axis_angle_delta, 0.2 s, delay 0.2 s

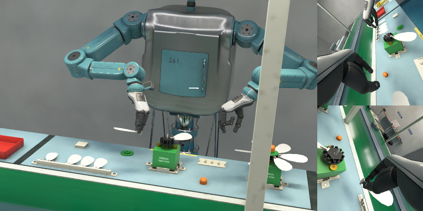R 419 -107 163, 10 -11 -99, 81 58 2, 0, tips 15 39 124, 16 54 125, 6 44 66. L 407 231 203, 1 0 -100, -47 88 0, 16, tips 15 -25 124, 16 -68 125, 7 -44 74. Base. Camera 2046 339 810, -93 -21 -31, -24 97 5

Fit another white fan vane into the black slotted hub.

right position: -1.8 7.5 1.3; rotation: -0.17 -0.05 0.98 23.7; thumb: 0.1 0.6 -0.2; index: 0.1 -0.6 -0.2; middle: 0.0 0.0 0.0
left position: 0.0 0.0 0.0; gripper: 1.5; thumb: 0.0 0.0 0.0; index: 0.0 0.0 0.0; middle: 0.0 0.0 0.0
